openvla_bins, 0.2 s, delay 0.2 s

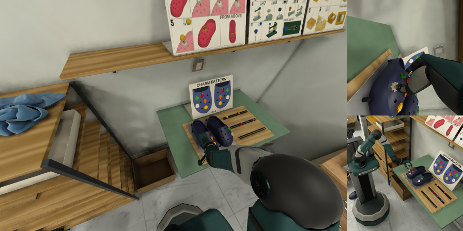R 205 160 762, 34 23 91, -39 -85 36, 17, tips 15 25 125, 14 71 126, 6 43 74. Base. Head 70 50. Camera 1619, 0 -64 -77

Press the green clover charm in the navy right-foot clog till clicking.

129 111 119 126 128 127 42 128 128 128 128 128 128 128 128 128 128 128 128 128 128
